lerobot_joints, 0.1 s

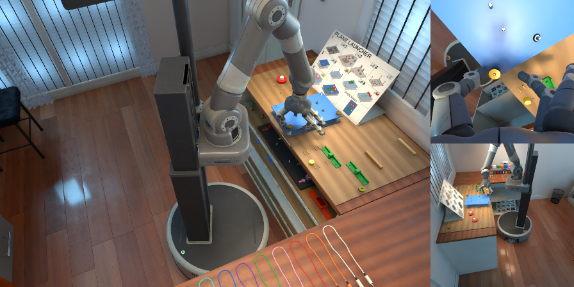R joints -26 19 3 135 -12 29 44, 388 179 880, 2 -1 -100, 95 -30 2, 68, tips 0 -47 174, 30 125 157, 0 44 175, -30 125 157. Torso joints 757. Base. Camera 85 -848 1955, -5 65 -76, 100 1 -5
{"j1.pos": -26.2, "j2.pos": 19.3, "j3.pos": 3.3, "j4.pos": 135.3, "j5.pos": -12.4, "j6.pos": 28.5, "j7.pos": 44.2, "grip.pos": 45, "thumb_x.pos": 0.0, "thumb_y.pos": -47.3, "thumb_z.pos": 174.0, "index_x.pos": 30.3, "index_y.pos": 125.0, "index_z.pos": 156.6, "middle_x.pos": 0.0, "middle_y.pos": 43.8, "middle_z.pos": 174.6, "ring_x.pos": -30.3, "ring_y.pos": 124.7, "ring_z.pos": 156.9, "t1.pos": 757.2, "forward.pos": 0.0, "left.pos": 0.0, "turn_left.pos": 0.0}

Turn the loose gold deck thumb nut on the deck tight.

{"j1.pos": -26.4, "j2.pos": 19.1, "j3.pos": 3.4, "j4.pos": 135.7, "j5.pos": -12.2, "j6.pos": 28.4, "j7.pos": 44.4, "grip.pos": 39, "thumb_x.pos": 0.0, "thumb_y.pos": -42.4, "thumb_z.pos": 167.0, "index_x.pos": 30.3, "index_y.pos": 124.9, "index_z.pos": 156.7, "middle_x.pos": 0.0, "middle_y.pos": 38.8, "middle_z.pos": 167.5, "ring_x.pos": -30.3, "ring_y.pos": 124.3, "ring_z.pos": 157.3, "t1.pos": 757.2, "forward.pos": 0.2, "left.pos": 0.0, "turn_left.pos": 0.0}
